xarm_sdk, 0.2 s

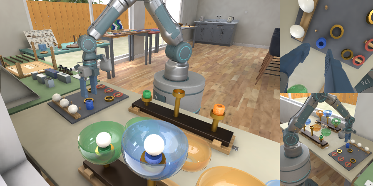R 581 -1 101, 0 1 -100, -85 -52 0, 48. Base. Camera 737 805 484, -43 -79 -44, -88 47 1
arm.set_servo_cartesian([580.6, -0.7, 101.1, -179.8, 0.5, -58.6])
arm.set_gripper_position(455)
base.move(0.0, 0.0, 0.0)

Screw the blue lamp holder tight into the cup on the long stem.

arm.set_servo_cartesian([591.1, -11.8, 89.7, -179.7, 0.0, -56.0])
